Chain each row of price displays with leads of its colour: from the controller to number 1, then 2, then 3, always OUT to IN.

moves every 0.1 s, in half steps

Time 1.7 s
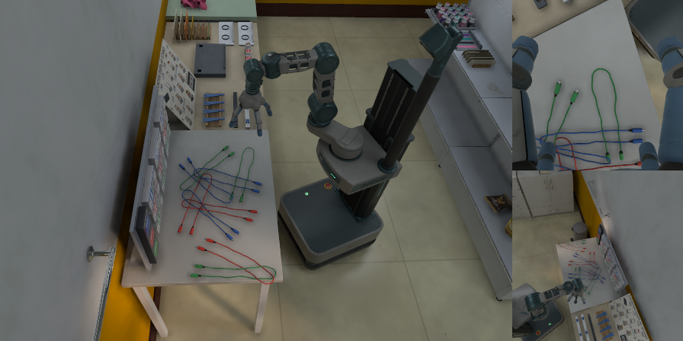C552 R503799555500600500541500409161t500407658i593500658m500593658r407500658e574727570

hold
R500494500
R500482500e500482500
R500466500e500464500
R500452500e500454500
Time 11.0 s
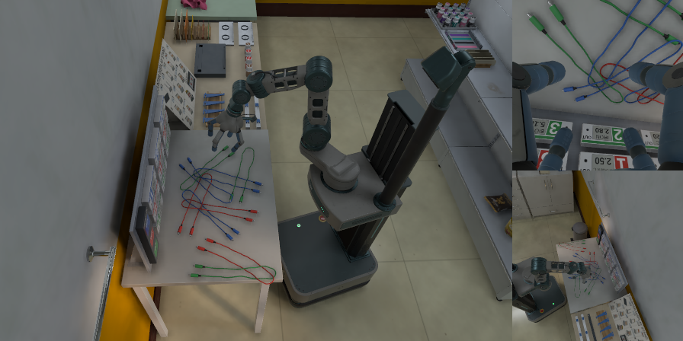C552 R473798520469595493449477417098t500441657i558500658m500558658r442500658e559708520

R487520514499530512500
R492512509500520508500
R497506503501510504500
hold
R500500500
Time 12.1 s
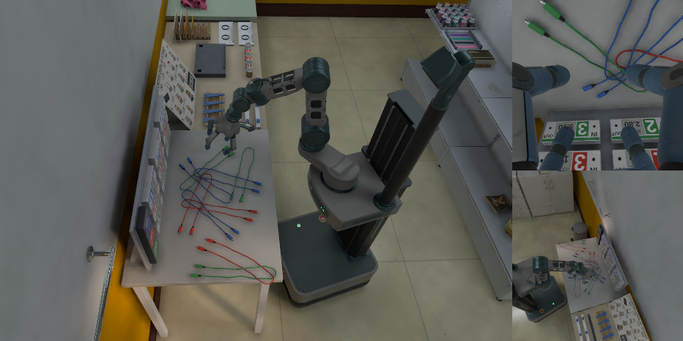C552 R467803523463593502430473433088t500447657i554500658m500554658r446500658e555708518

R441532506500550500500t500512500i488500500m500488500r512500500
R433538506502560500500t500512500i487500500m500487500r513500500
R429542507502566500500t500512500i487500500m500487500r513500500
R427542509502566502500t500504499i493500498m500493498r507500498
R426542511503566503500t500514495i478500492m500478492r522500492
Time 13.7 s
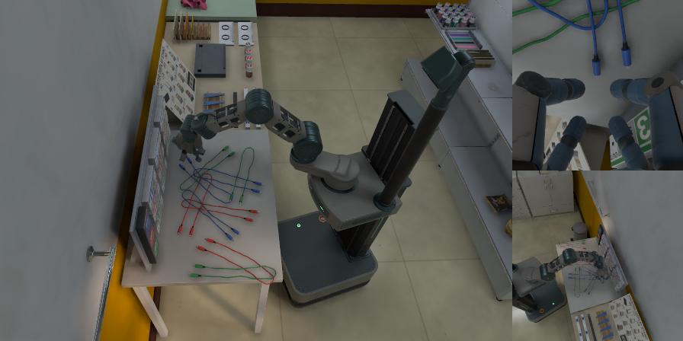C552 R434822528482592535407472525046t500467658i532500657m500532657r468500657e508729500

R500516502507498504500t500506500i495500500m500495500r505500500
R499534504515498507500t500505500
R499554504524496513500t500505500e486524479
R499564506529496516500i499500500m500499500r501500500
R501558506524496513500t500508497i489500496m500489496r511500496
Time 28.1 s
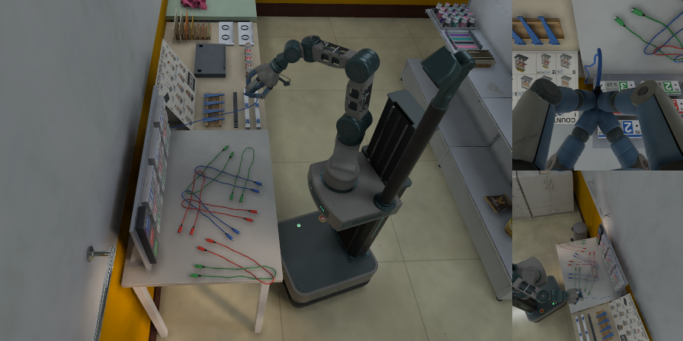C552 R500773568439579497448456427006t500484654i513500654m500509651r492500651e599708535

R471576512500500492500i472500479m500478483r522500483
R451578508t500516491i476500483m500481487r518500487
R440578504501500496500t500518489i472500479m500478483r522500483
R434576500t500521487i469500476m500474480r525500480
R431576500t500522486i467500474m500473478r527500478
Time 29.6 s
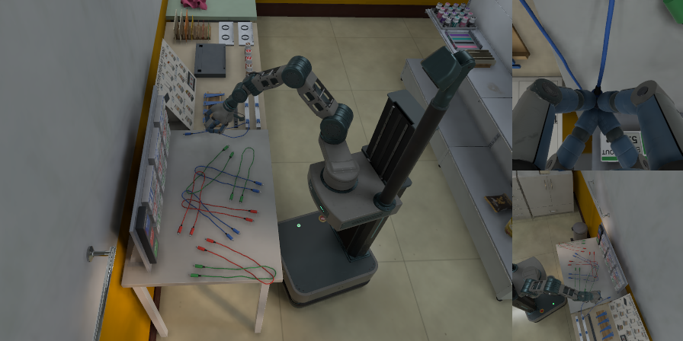C552 R453829567443582496446459426006t500484654i513500654m500509651r492500651e543731551

R458540497e458540503
R466534497e469534502
R474526499e475526501
R480520498t500520488i470500477m500475481r524500481e477520501
R486514499t500515491i476500483m500482487r518500487e490514500
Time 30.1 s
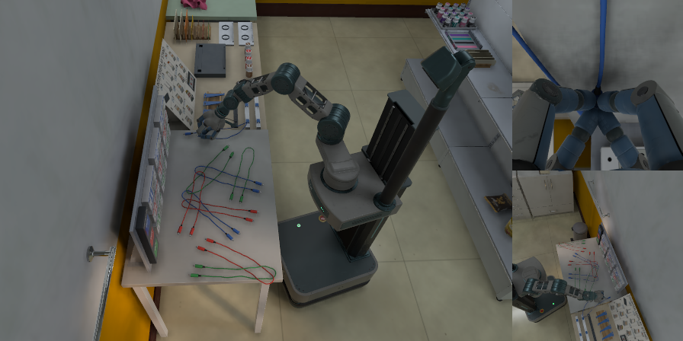C552 R444838566443582496446459426006t500484654i513500654m500509651r492500651e535739551

R492508500t500510495i484500490m500489493r510500493
R496504499t500507497i488500493m500493496r506500496
Rr507500496
hold
hold
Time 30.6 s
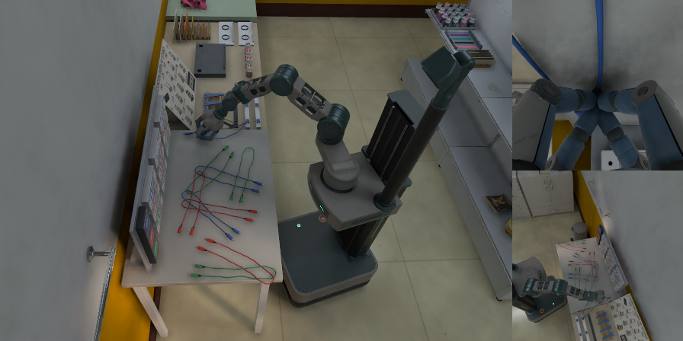C552 R443839566442582496446459426007t500484654i514500654m500510652r490500652e534741551

hold
R502494500
R504486501
R506472499
R511458498
R521440496500498502500
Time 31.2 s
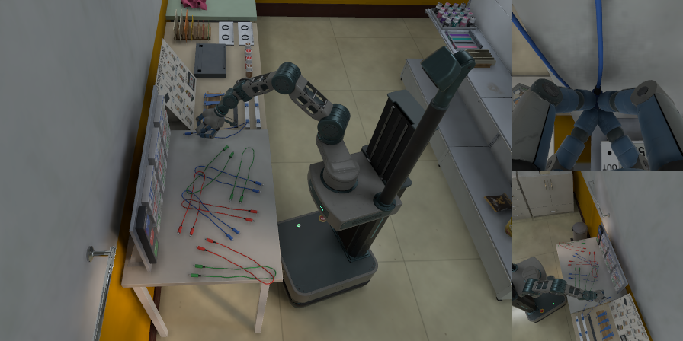C552 R444833566442582497446459426007t500484654i514500654m500510652r490500652e537737550

R528424496499496506500
R534410495500494508500t500509496i485500491m500490494r510500494
R538402494500492508500t500512494i481500488m500486491r514500491
R542398493498492508500t500514492i477500485m500482488r518500488
R542396493498492510500t500517489i474500481m500478484r521500484
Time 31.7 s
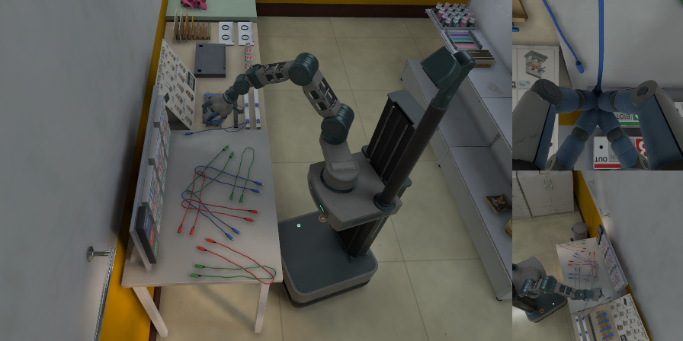C552 R453810564437577493453455424006t500484654i514500654m500509652r491500651e552724548

R540396492498492510500t500520487i470500477m500475480r524500481
R540396492498492512500t500522485i467500473m500472477r527500477
R538396494497490514500r527500478e571476493
R540398496497490514500
R539396498497490514500m500473478
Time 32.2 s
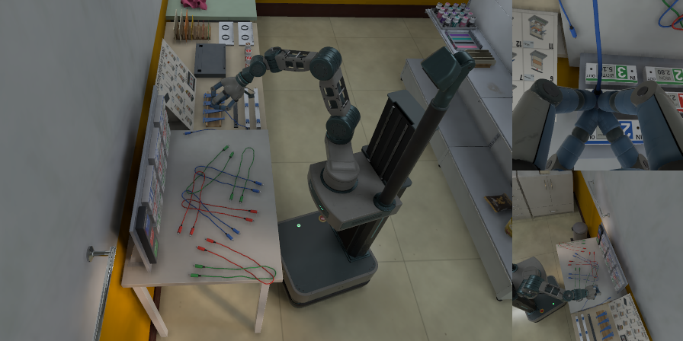C552 R464783563429570488464449422005t500484654i513500654m500509651r492500651e571715545

R538396496497490516500
R538396496495488515500
R539396498495488515500
R537400498495490513500
R538408496495488513500
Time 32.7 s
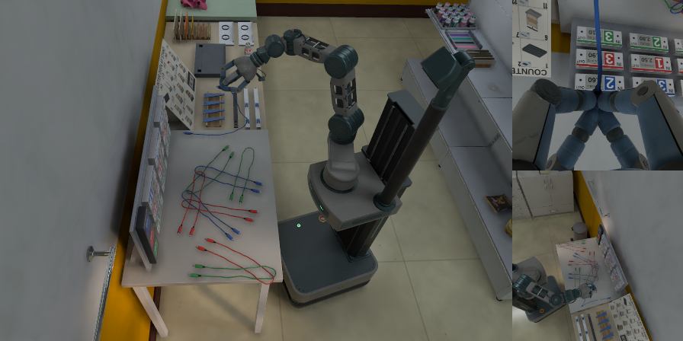C552 R474755562422559479478443421005t500484654i513500654m500509651r492500651e584711543

R540434496496484509500
R542466497499480504500
R544508495501476496500
R546540493502472492500
R548564494504470489500
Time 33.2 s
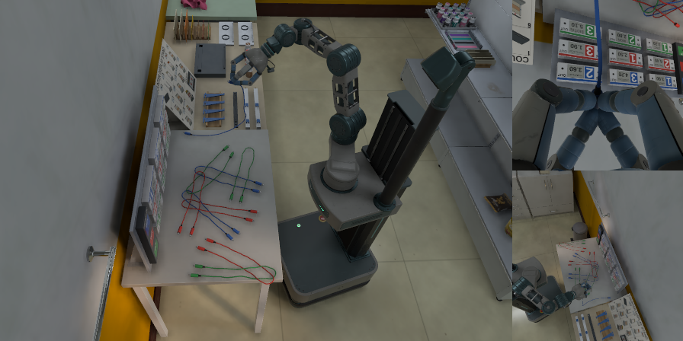C552 R486750560427559465493443418005t500484654i513500654m500509651r492500651e586712548

R547574492507468487500
R545576489507466487500e486522538
R543576489509462488500e482526539
R544576487508460490500e478526536
R540576484508458490500e473526531
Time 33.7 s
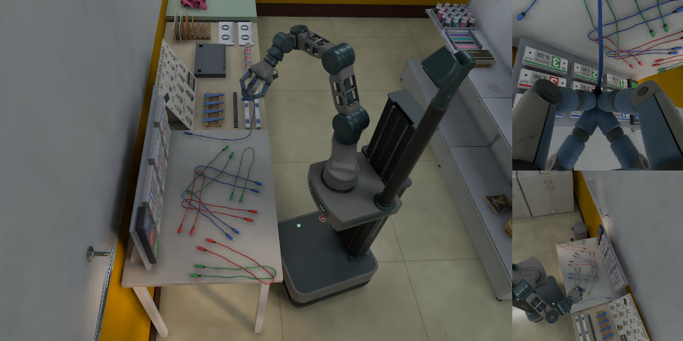C552 R498770557447568450514448416005t500484654i513500654m500509651r492500651e582718557

R537576481508458491500e472528527
R537576481510458492500e471522520
R536574477510458492500e471512510
R532574472509458494500e473506502
R529574469509462496500e480508498
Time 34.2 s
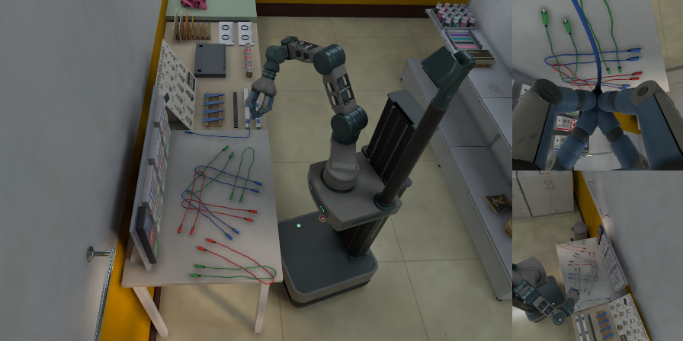C552 R508788552470575441539453421005t500484654i513500654m500509651r492500651e575722561

R526574465509466498500
R522572462507470497500
R519574459507472497500
R517572457507472497500
R518570455506474499500
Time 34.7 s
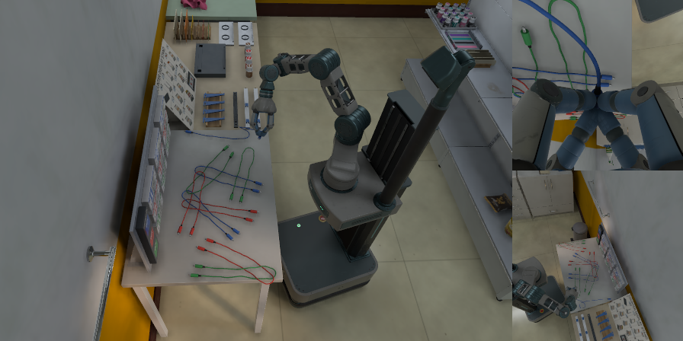C552 R515810541492579439562456435005t500484654i513500654m500509651r492500651e571726559

R516566452506480499500
R513562450506484501500e485504474
R509558447504488501500
R507554446504492501500
R506550450
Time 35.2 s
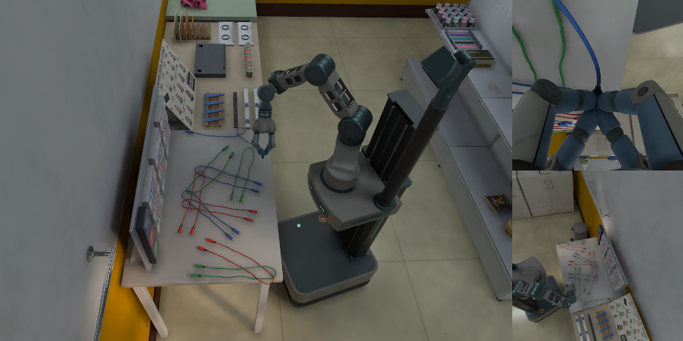C552 R518826527500581441571458443005t500484654i513500654m500509651r492500651e567729553

R506544452502498500500
R504540460
R503534466502498500500
R501526474
R500520480t500520487i469500476m500475480r524500481
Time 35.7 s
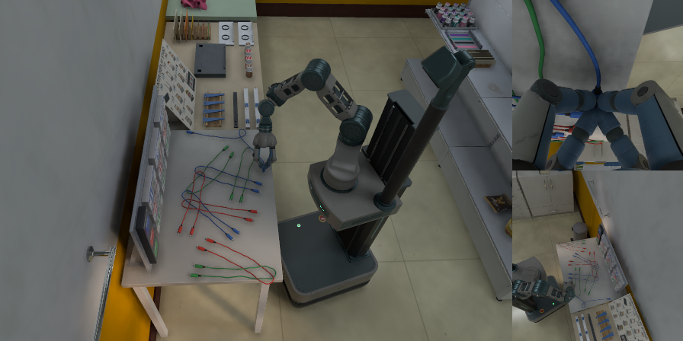C552 R519836517501582442572459444005t500484654i513500654m500509651r492500651e563731549

R499514487t500515491i476500483m500482487r518500488
R500508492t500510495i484500490m500489493r510500494
R501504496t500507497i488500493m500493496r506500497
Rr507500496
hold
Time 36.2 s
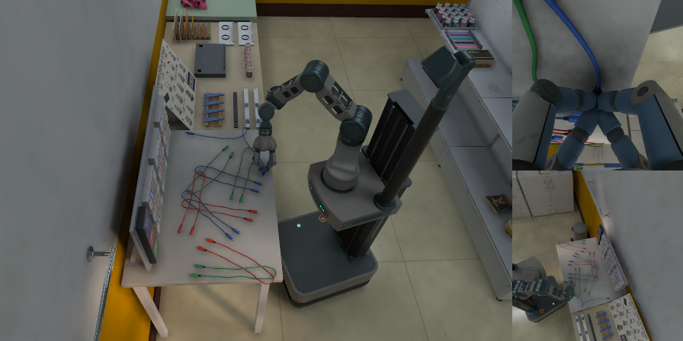C552 R519838515501582443572459443007t500484654i514500654m500510652r491500652e562732548

hold
Rt500506497i489500493m500493496r507500496
Rt500500499i497500497m500501500r499500500
Rt500493502i508500502m500511504r488500504
Rt500489503i513500503m500516505r483500505
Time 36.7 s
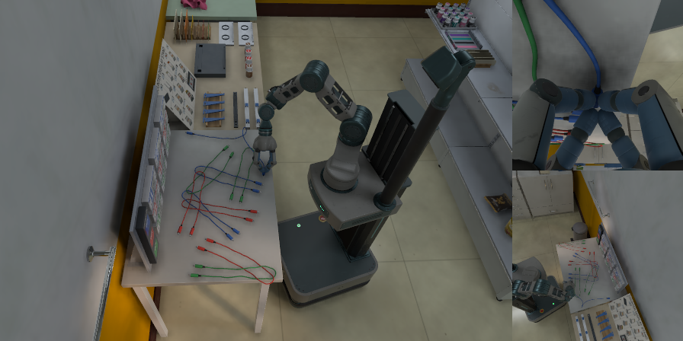C552 R519838515501582443572459443011t500483654i514500653m500513653r488500653e562732548

Rt500489503i514500504
Rt500494502i509500503r491500503
Rm500504501
hold
R500498500
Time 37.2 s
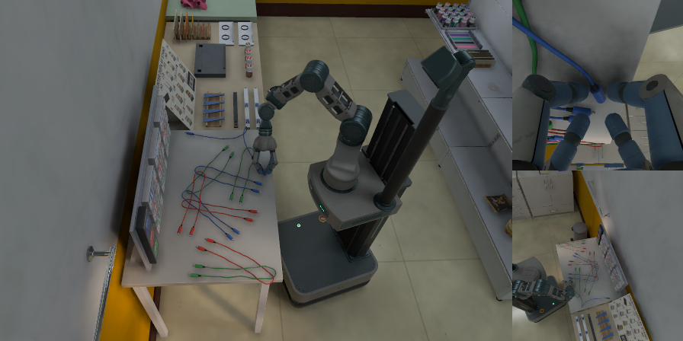C552 R519838515501582443572459443035t500473658i527500658m500526657r473500657e562732548

R500494500
R498486500t500502499i497500499m500498499r502500499
R495476497t500506498i491500497m500493498r508500497
R484468486t500502499i497500499m500498499r503500499
R468466469502502498500t500505498i492500497m500493497r508500497
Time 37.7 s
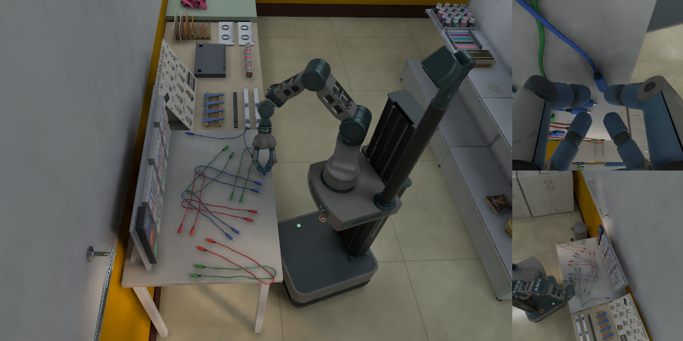C552 R518834514501582443572460443027t500477656i522500656m500523656r478500656e563730547

R447468450504504499500t500498501i503500501m500503501r497500501
R429476428506506499500m500503502r496500502
R416484415506506499500i505500502
R409488407508506500500e448506448
R408488405508506502500
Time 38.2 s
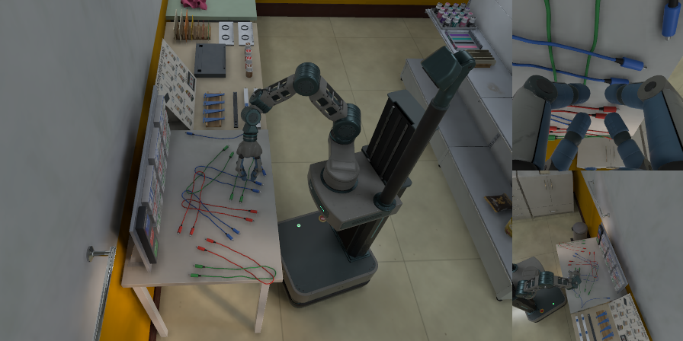C552 R499828496499585447569462438031t500475657i525500657m500525657r475500657e552728536

R410486403508508502500
R408488405506508501500
R408490405506508499500
R408488405508508500500
R408488405508506502500
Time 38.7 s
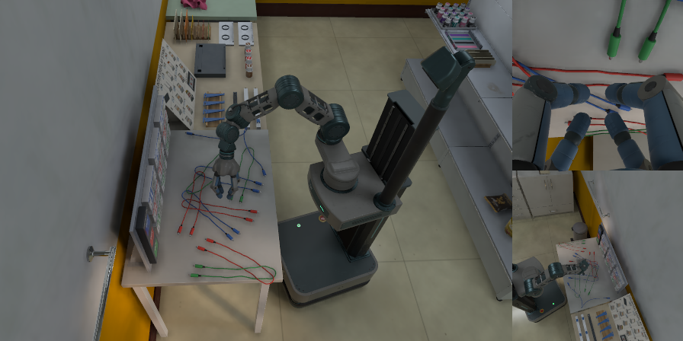C552 R476825471497588453564466431032t500475657i525500657m500525658r475500658e534732521

R408488405508506502500e432534436
R407488407508508502500e427536431
R411488410506508501500
R419490418506506501500
R436492433506506501500
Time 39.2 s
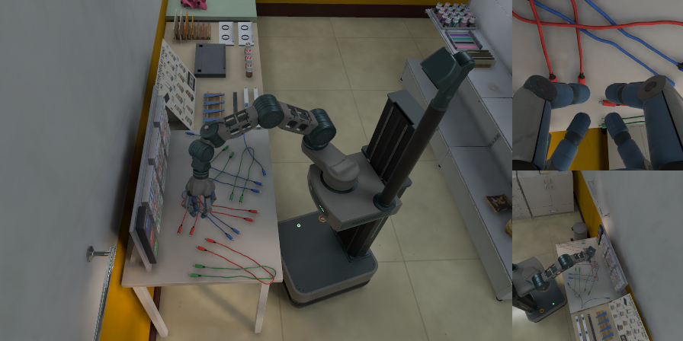C552 R452822447495591459560471426032t500475657i525500657m500525658r475500658e515740503

R457494454504504501500
R473496472
hold
R496498499
hold
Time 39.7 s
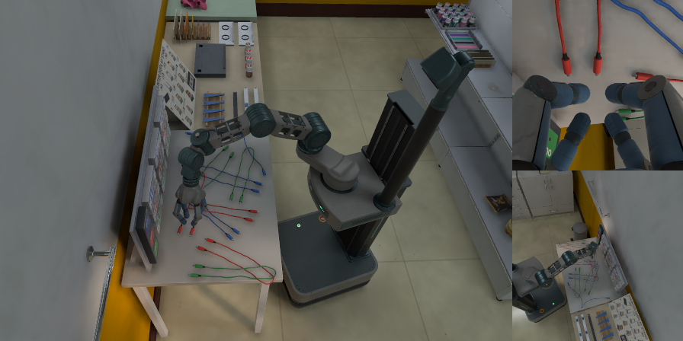C552 R446821440494592461559472424032t500475657i525500657m500525658r475500658e510743497

R500500500
hold
R502512498494502501500
R500530500485504503500
R500552500476506505500
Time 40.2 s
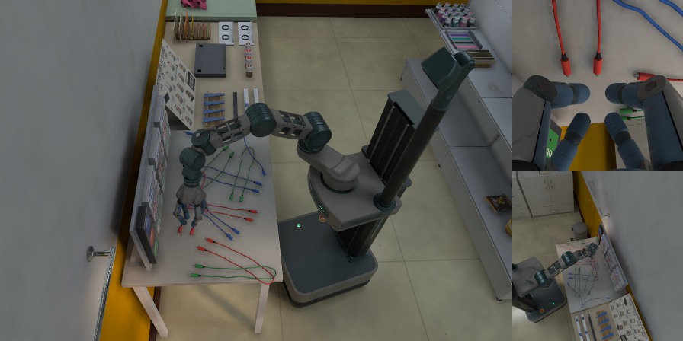C552 R446823440493591458559470425032t500475657i525500657m500525658r475500658e510744498

R501566496470508506500
R503564497472508506500e500542529
R502550498483506505500e502538519
R500536500491502502500e500526510
R500526500
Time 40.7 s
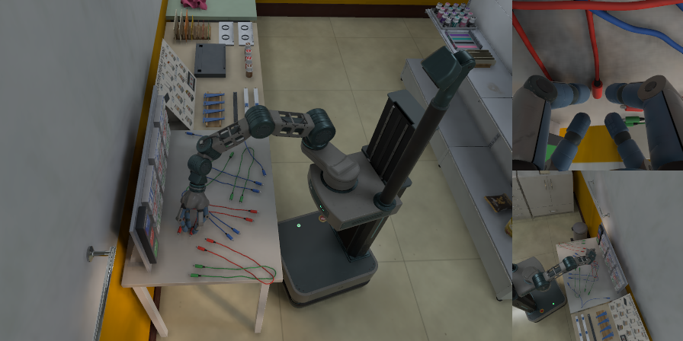C552 R446837439487580442556458429032t500475657i525500657m500525658r475500658e510752504

R500516500
R502508500
hold
hold
Rt500508501i492500501m500490500r510500500
Rt500502500i496500499m500494498r506500498
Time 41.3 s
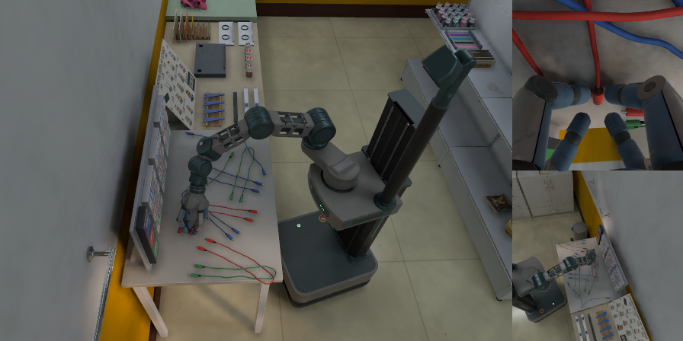C552 R446839439486580441556458429028t500477657i523500657m500524658r476500658e509753504

Rt500514493i478500489m500476488r524500488
Rt500523485i464500475m500464474r537500474
Ri466500477m500468478r533500478
Rt500515492i477500486m500483490r517500490
Rt500509496i485500492m500491495r509500495
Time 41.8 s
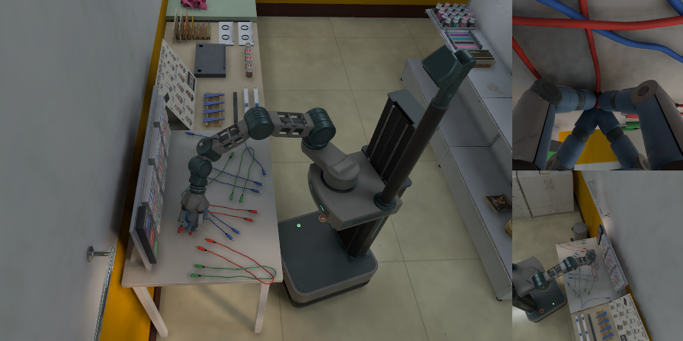C552 R446840439487580441556457429006t500484654i514500654m500509651r491500652e509754504

Rm500491495r509500495
hold
hold
hold
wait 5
R500496500
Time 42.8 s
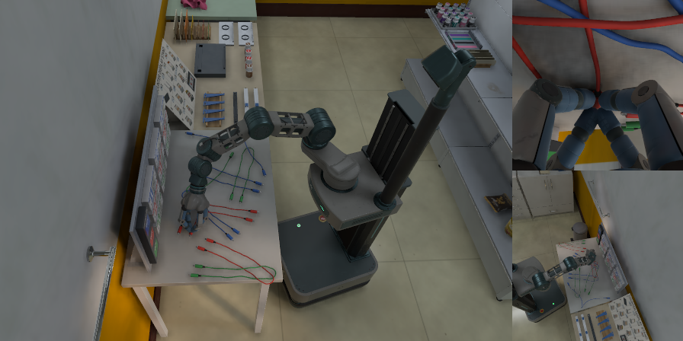C552 R446840439487580442556457429008t500483655i515500655m500510652r490500652e509754504

R500488500
R501474504
R501458506
R502438509500502500500
R503422513498504502500
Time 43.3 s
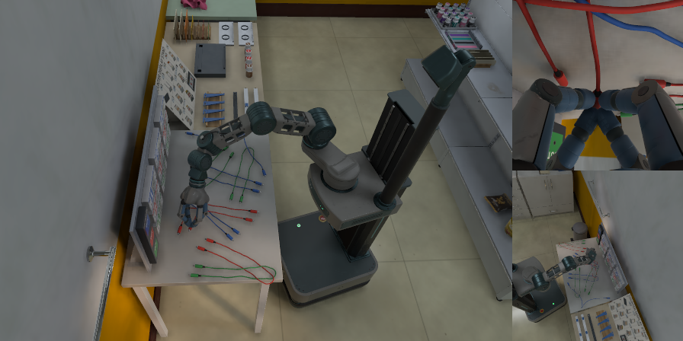C552 R446829440486580441555457429008t500483655i515500655m500510652r490500652e511748505

R508406518496508501500
R512394521491510502500
R516384522489516504500
R519380526487520503500e568444535
R520378529487522505500t500513493i480500488m500486491r514500491
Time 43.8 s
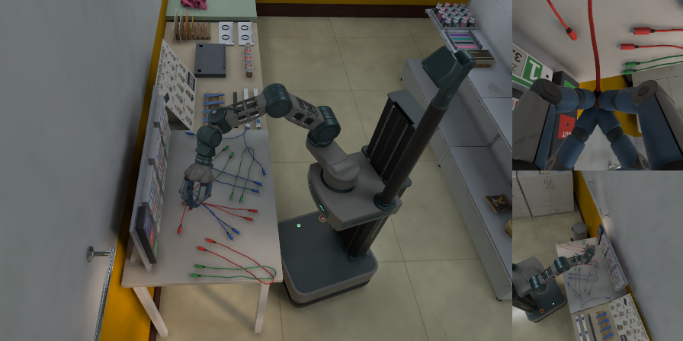C552 R450800446475574437547453425008t500483655i515500655m500509652r490500652e525733512

R520378529485522505500t500516492i476500485m500482488r518500488
R521376527485522505500t500519489i472500481m500478484r522500484
R519378526486522507500t500521487i469500477m500475481r525500481
R519378525486522507500t500520488i470500478m500476482r524500482
R518380522486520509500t500514492i477500486m500483489r517500489
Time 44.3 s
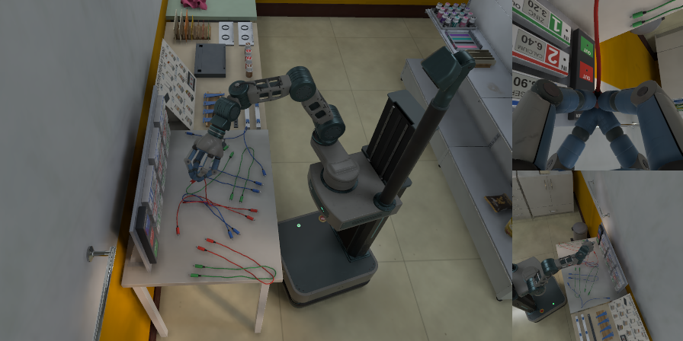C552 R454767453457563435534445424005t500484654i514500654m500509652r491500652e544719520

R514382519485520511500t500509496i485500492m500491495r509500495
R513382515485520511500
R512382513485520513500r510500494
R510384512485518513500
R510384512485518515500
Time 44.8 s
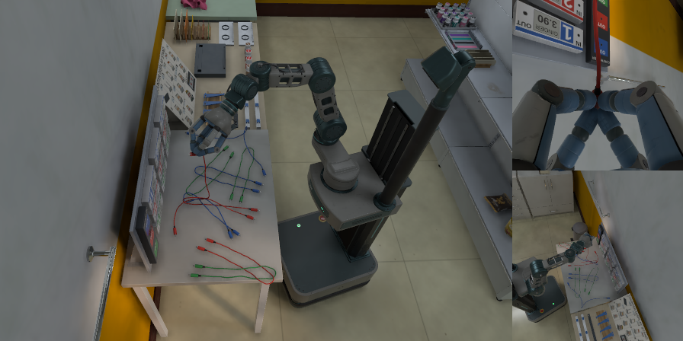C552 R457736458439548437528438426006t500485655i514500655m500510653r490500653e560711523

R510384510485518515500t500510495i483500490m500488492r513500492
R512382509485518515500t500513493i479500487m500483489r517500489
R510384510486520516500t500516491i475500483m500480486r520500486
R510386510486518517500t500519488i472500479m500476482r524500482
R513390507488516518500t500521487i468500476m500473479r527500479
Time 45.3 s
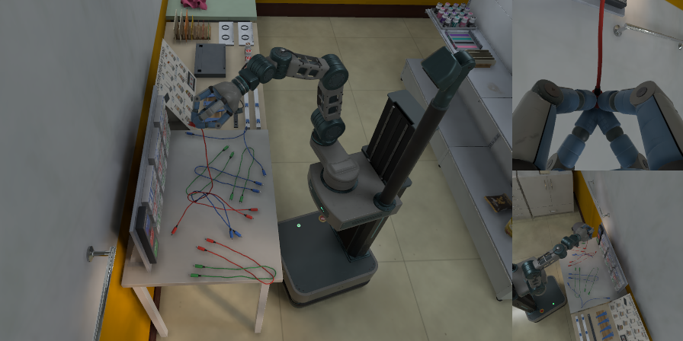C552 R460705460424531443525433431005t500485655i513500655m500509652r491500652e571708524

R514396503488514518500t500524484i465500471m500470475r530500475
R515400499488512518500
R515404497488510518500
R515406497488508518500
R518410494490508518500
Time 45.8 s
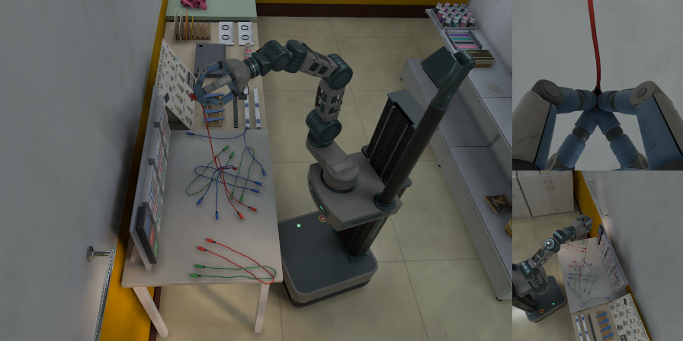C552 R463682460416514448529430435005t500485655i513500655m500508652r492500652e574707523

R520414492490506516500
R525418489490504516500
R527424489490504516500
R529428488493502515500
R530432486493500515500
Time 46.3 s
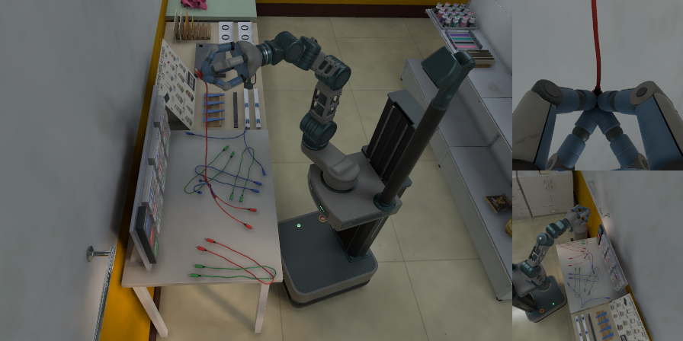C552 R470658458413497450537430440005t500485655i513500655m500508652r492500652e572707522

R527438487493500513500
R522450490494500511500e491502484
R516464491494500507500e495502485
R515476497497500505500e496502491
hold
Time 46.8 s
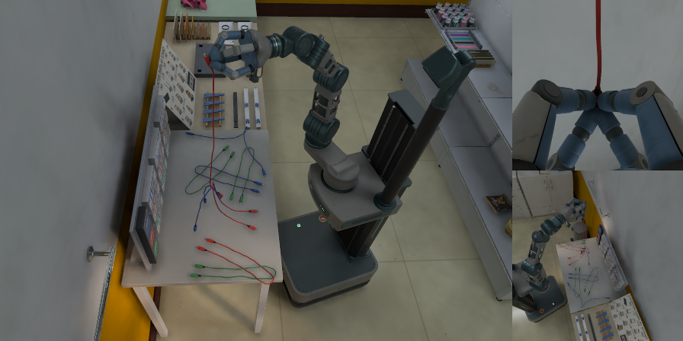C552 R475648456414488450543430443005t500485655i513500655m500508652r492500652e569708519

hold
hold
hold
R498500498
hold
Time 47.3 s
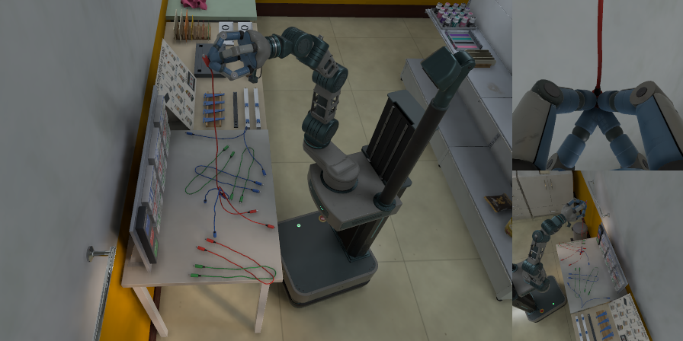C552 R475648455414488450543430443005t500485655i513500655m500508652r492500652e569708519

hold
hold
hold
hold
hold
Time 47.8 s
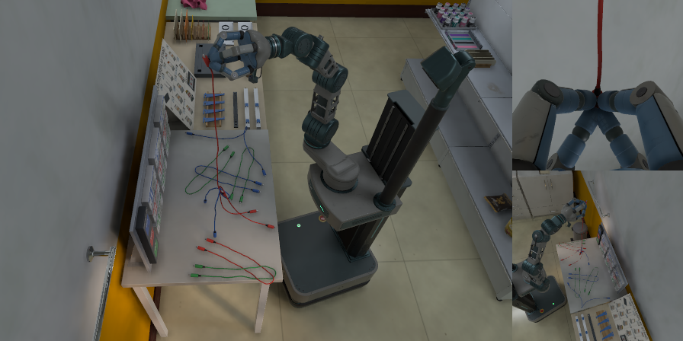C552 R475648455414488450543430443005t500485655i513500655m500508652r492500652e569708519

R496504499500502500500
R492508500500502498500
R484516499501502496500
R476524497503504495500
R468530497504506493500
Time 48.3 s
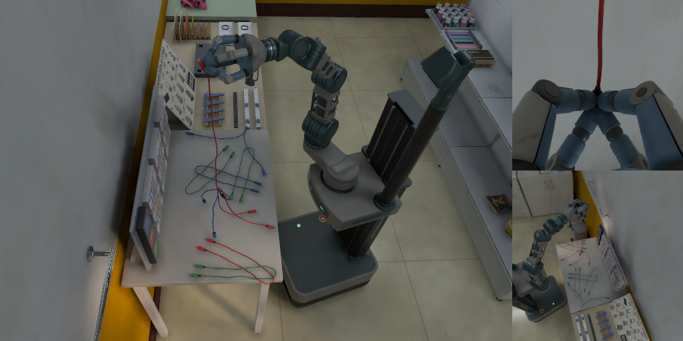C552 R471652455413492452539430441005t500485655i513500655m500508652r492500652e568708518

R464534495504506493500
R462538496504506493500
R462540496506506491500t500519488i471500478m500476482r524500482
R460542496506504491500t500514492i478500485m500483488r517500488
R458544495504504491500t500509495i486500491m500491494r509500494
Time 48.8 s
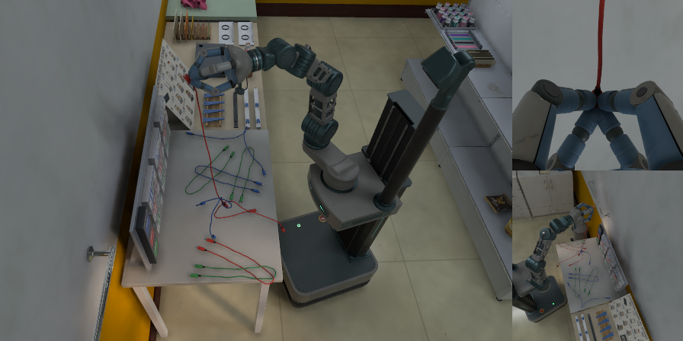C552 R461663454410500456531430436005t500485655i513500655m500509652r491500652e564708514

R458544497504506491500t500509496
R460544496504506491500m500490494
R460544496504506491500
R460546498504506491500
R462546496504504491500
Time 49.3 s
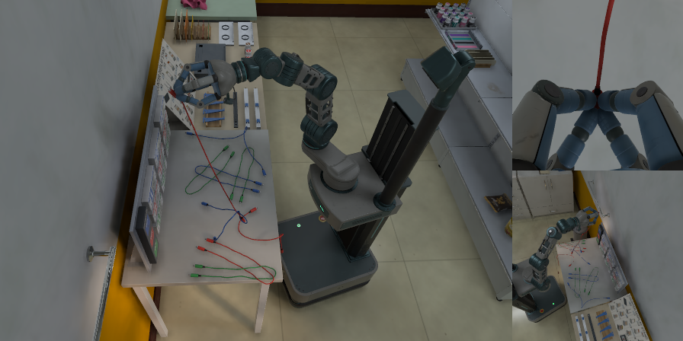C552 R450674453408509461522430432006t500485655i514500655m500510652r490500653e559709511

R462550494504504489500
R466550495504504489500
R466550495504502491500
R468550497504502491500
R468552497504502491500
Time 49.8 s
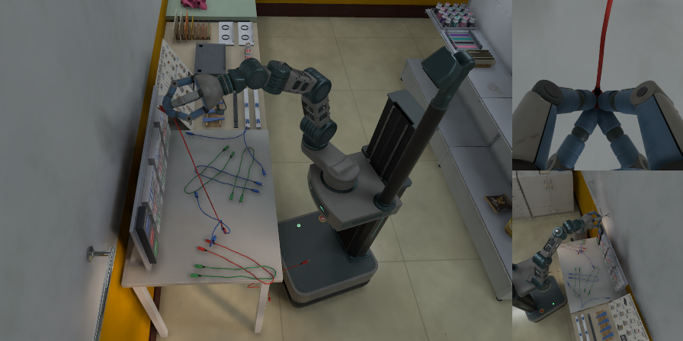C552 R442687452409518464514431429006t500485655i514500655m500510652r490500653e554711508

R471550494504502491500e480512490
R473550494504502491500e478514489
R477550495504502491500
R480548496502502490500
R484544497502500492500
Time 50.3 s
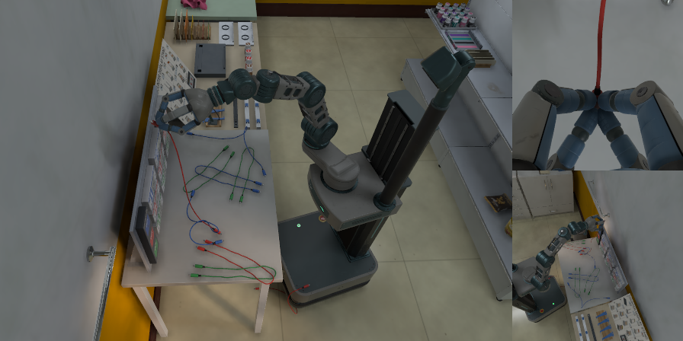C552 R435701450410528466506432427006t500485655i514500655m500510652r490500653e549713506

R486538497503500495500
R492526500503500497500
R494516499501500496500
hold
R500502500
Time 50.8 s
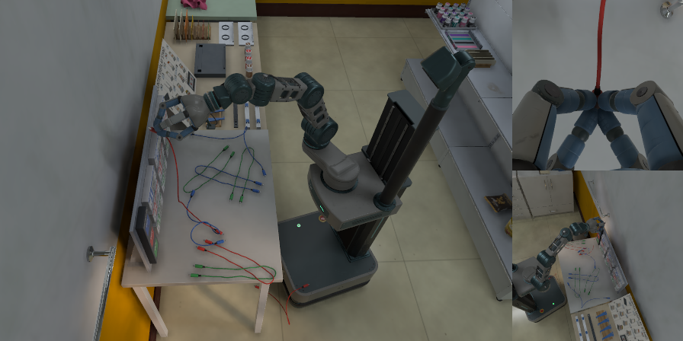C552 R433707450411531466505433426006t500485655i514500655m500510652r490500653e548714505

hold
hold
hold
hold
hold
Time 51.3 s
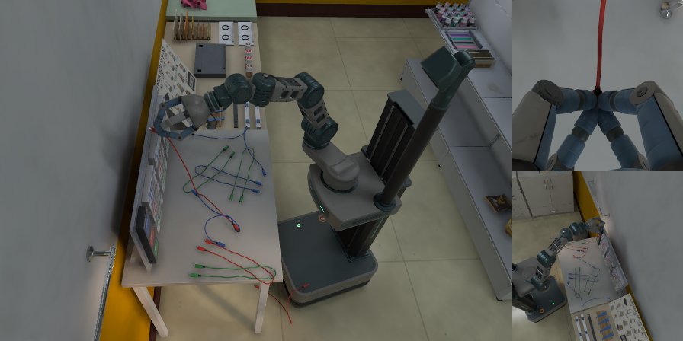C552 R433707450411531466505433426006t500485655i514500655m500510652r490500653e548714505

hold
hold
hold
hold
hold
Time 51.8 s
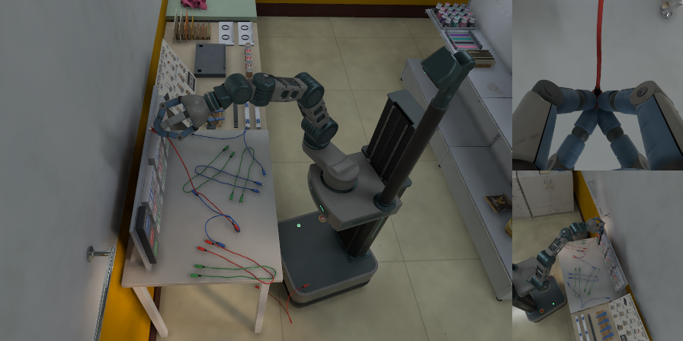C552 R433707450411531466505433426006t500485655i514500655m500510652r490500653e548714505

hold
hold
hold
hold
hold
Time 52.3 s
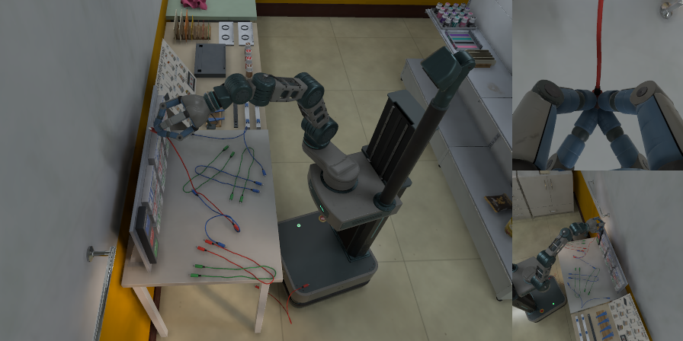C552 R433707450411531466505433426006t500485655i514500655m500510652r490500653e548714505

R506494499500500502500
R517486497499498504500
R531474496499496506500
R544464493496496507500
R555456489496494509500
